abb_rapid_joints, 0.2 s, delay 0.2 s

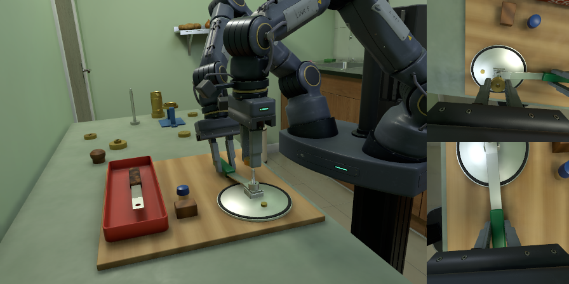R joints 2 40 20 100 -24 39 -45, 487 -49 29, 8 33 -94, 97 -25 0, 25. L joints -50 55 -61 79 27 70 158, 533 108 107, 0 0 -100, -26 -97 0, 26. Torso joints 478. Base. Camera 907 566 332, -51 -80 -30, -83 55 -6
T_ROB_R: MoveAbsJ [1.8,40.3,20.5,99.9,-23.9,39.4,-44.7], vmax, fine, tool0;
T_ROB_R: g_MoveTo 25.0;
T_ROB_L: MoveAbsJ [-49.9,54.7,-61.5,78.7,27.4,70.3,157.9], vmax, fine, tool0;
T_ROB_L: g_MoveTo 26.4;
Set_torso [478.1];
Set_base [0.0,0.0,0.0];

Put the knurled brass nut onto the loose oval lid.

T_ROB_R: MoveAbsJ [1.9,40.5,20.4,100.0,-23.9,39.2,-44.8], vmax, fine, tool0;
T_ROB_R: g_MoveTo 0.0;
T_ROB_L: MoveAbsJ [-50.5,54.5,-61.6,80.1,27.5,69.8,158.3], vmax, fine, tool0;
T_ROB_L: g_MoveTo 0.4;
Set_base [-0.1,0.0,0.0];
